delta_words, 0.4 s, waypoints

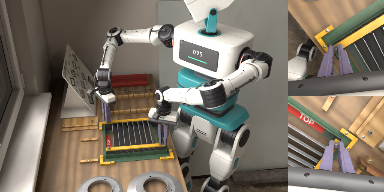R -197 1068 1529, 0 100 0, -55 -1 83, 12. L 81 1068 1346, 0 100 0, -95 0 31, 12. Base. Camera 1135, 0 52 85, 100 1 0

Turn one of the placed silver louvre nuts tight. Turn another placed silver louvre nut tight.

R right 0 cw 44 close 12 L near 1 cw 44 close 12 B500500500
